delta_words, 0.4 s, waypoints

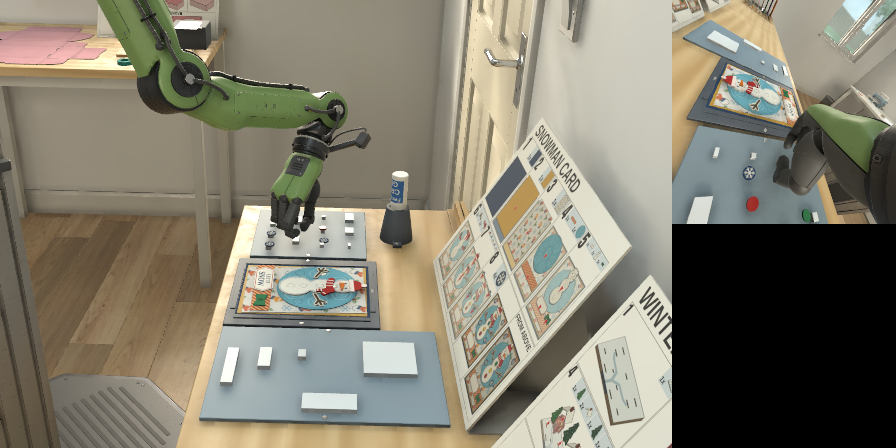R -52 624 1198, -3 100 -5, -45 -6 -89, 5, tips 18 32 106, 18 61 107, 6 44 74, -10 40 66. Base. Camera 645, 1 45 89, 100 -2 0

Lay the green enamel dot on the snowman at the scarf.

R left 2 up 1 away 1 tipaway 0 open 1t500499500i500500500m500500500r500500500 B454496610
